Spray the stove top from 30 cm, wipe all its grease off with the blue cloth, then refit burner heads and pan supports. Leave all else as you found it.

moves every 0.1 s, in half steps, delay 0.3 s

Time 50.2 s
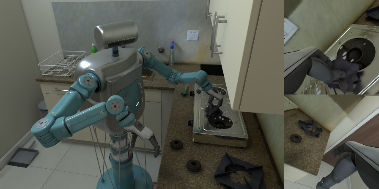C530 R494659419500600500589500455092t515493624i521601625m504600625e403633419 L604695541501600499404501529011t534475625i522445627m506454625e548672610

L528510616502488502500e475464578
L524510616502488502500
L512510616502488502500
L496512614502490502500
L470510606502490502500e437474573
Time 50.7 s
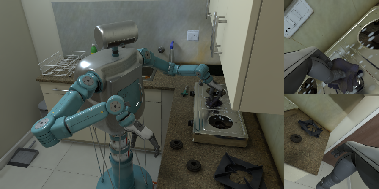C530 R494659419500600500589500455092t515493624i521601625m504600625e403633419 L613695568500600499402501521011t533476625i522445627m506453625e543664629

L451510601502492502500e423496561
L462510605502490502500
L484510612502490502500
L506512616504488502500
L516510612504488502500
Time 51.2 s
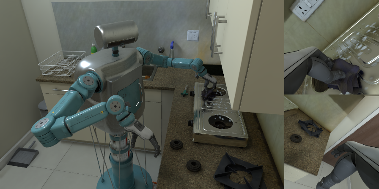C530 R494660419500600500589500455092t515493624i521601625m504600625e403633419 L610695593501600499401501513012t532476626i522445627m506453625e530657647

L511510600502490502500
L503508584502492502500
L499494566502494502500
L499476552
L491456540502496500500
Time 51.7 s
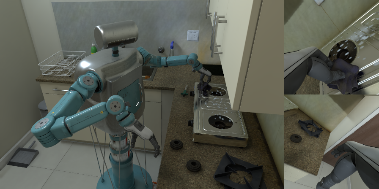C530 R494659419500600500589500455092t515493624i521601625m504600625e403633419 L609695620501600499400501505012t531476626i522445627m506452625e518659651

L479444536
L463446543
L457458549
L470476534e476498508
hold
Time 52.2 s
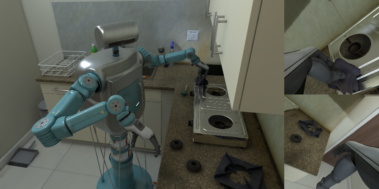C530 R494659419500600500589500455092t515493624i521601625m504600625e403633419 L608689635500600500400500501013t531476626i522445627m506452625e515658653

hold
hold
hold
hold
hold
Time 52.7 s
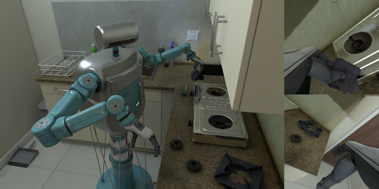C530 R494659419500600500589500455092t515493624i521601625m504600625e403633419 L601681643500600500400500501013t531476626i522445627m506452625e510658655

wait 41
B499505501
B496514503
B492526505
B489538508
B486548510
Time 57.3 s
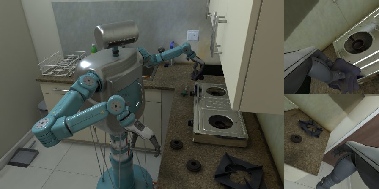C530 R494660420500600500590500456092t515493624i521601625m504600625e403633419 L601681644500600501400500501013t531476626i522445627m506452625e510658656

B484554512
B483559513
B483561513
B483560512
B484556512
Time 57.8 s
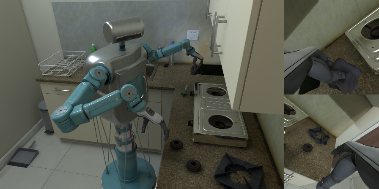C530 R505660442500600500591500458092t515493624i521601625m504600625e414633439 L605681669500600500400500498013t531476626i522445627m506452626e514658679

B485550511
B488542509
B491531506
B494519504
B498508502
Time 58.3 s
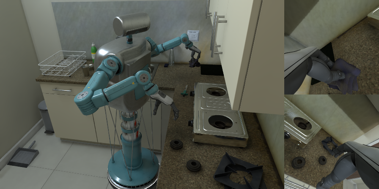C530 R521659479500600500593500463092t515493624i521601625m504600625e429633469 L609681711500600500400500493013t530476626i522445627m506452626e517658713

hold
hold
L500500500500498500500
hold
hold
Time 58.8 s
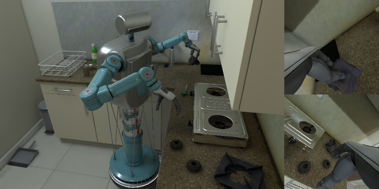C530 R524659487500600500593500464092t515493624i521601625m504600625e434633478 L610681720500600500400500492013t530477626i522445627m506452626e518658723

hold
hold
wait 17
L490508524500484500500
L481514548500470500500
L477518560500462500500
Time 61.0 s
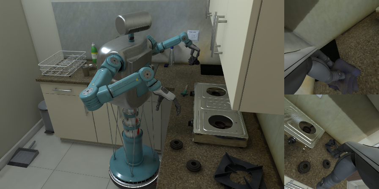C530 R524659487500600500593500464092t515493624i521601625m504600625e434633478 L610681719500600500400500492013t530477626i522445627m506452626e518658723

L477518560500462500500
L479518558500462500500
L477518558500462500500
L477518558502462500500t494454482
L477518558502462500500
